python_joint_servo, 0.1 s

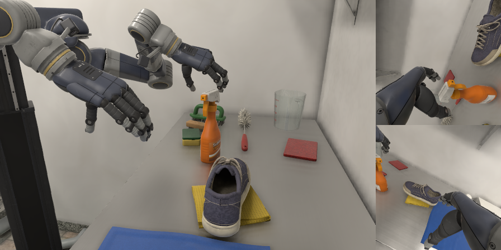R joints -8 86 -59 58 71 -70 18, 543 196 1127, -13 22 -97, 69 72 7, 96, tips 15 -13 123, 21 105 124, 4 106 126, -13 107 122, -28 104 102. L joints 83 76 -59 116 31 -110 21, 382 513 1138, -16 52 -84, -86 -49 -14, 78, tips 15 1 124, 24 -90 126, 6 -94 125, -10 -40 66, -21 -39 60. Torso joints 601. Camera 1031 53 1307, -80 49 -34, 52 85 -1
right.servo_j([-0.134, 1.501, -1.023, 1.007, 1.233, -1.230, 0.314])
right.gripper.move(0.096)
right.move_thumb(0.015, -0.013, 0.123)
right.move_index(0.021, 0.105, 0.124)
right.move_middle(0.004, 0.106, 0.126)
right.move_ring(-0.013, 0.107, 0.122)
right.move_little(-0.028, 0.104, 0.102)
left.servo_j([1.441, 1.323, -1.023, 2.024, 0.538, -1.912, 0.368])
left.gripper.move(0.078)
left.move_thumb(0.015, 0.001, 0.124)
left.move_index(0.024, -0.090, 0.126)
left.move_middle(0.006, -0.094, 0.125)
left.move_ring(-0.010, -0.040, 0.066)
left.move_little(-0.021, -0.039, 0.060)
torso.move(0.601)

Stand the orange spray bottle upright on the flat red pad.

right.servo_j([-0.134, 1.499, -1.023, 1.007, 1.233, -1.229, 0.313])
right.move_little(-0.028, 0.105, 0.102)
left.servo_j([1.480, 1.277, -1.062, 2.029, 0.501, -1.866, 0.361])
left.gripper.move(0.056)
left.move_thumb(0.015, -0.011, 0.124)
left.move_index(0.024, -0.078, 0.126)
left.move_middle(0.006, -0.082, 0.125)
